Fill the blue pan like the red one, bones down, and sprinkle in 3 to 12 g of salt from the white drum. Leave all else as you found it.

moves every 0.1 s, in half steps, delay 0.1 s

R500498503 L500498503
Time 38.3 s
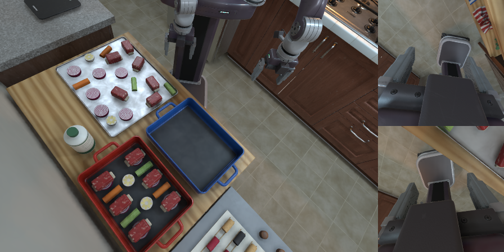C564 R515663410500600499400500506094e508541435 L599645372500600500400500506094e595540423

R500494503 L498492501
R498480501e500482500 L498478501e500482500
R498462501e500464500 L500462503e500466500
R500452503e500456503 L500452503e500458500
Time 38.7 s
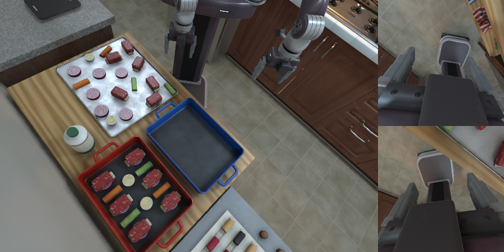C564 R515660409500600499400500506094e508539435 L599641372500600500400500506094e595539424

R500452503e498456504 L500452503e500458503
R498456501e500458500 L500456503e500460500
R500470503e501468492 L500470503e500466493
Re503484488 L498486501e501480492
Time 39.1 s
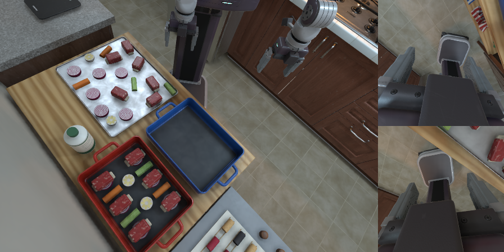C564 R515650410500600499400500506094e508529436 L599632372500600500400500506094e595529424

R500496500
R498498501
hold
hold
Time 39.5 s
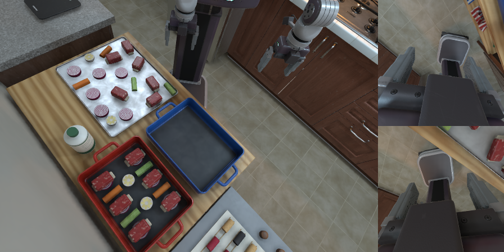C564 R515650409500600500400500506094e508527434 L599631372500600500400500506094e595527423

hold
B504504494
B510510483
B518516472
